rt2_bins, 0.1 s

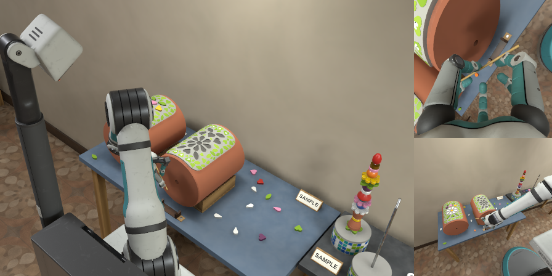R 444 378 174, 50 -10 -86, -76 43 -49, 49, tips 0 -18 142, 38 -1 145, 23 33 146, -23 32 146, -38 -1 144. Base. Camera -402 -521 1298, 62 50 -61, 65 -76 4

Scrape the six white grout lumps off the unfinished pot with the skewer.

0 136 132 143 138 117 107 199 128 128 128 128 128 128 128 128 128 128 128 128 128 128 128 128 128 128
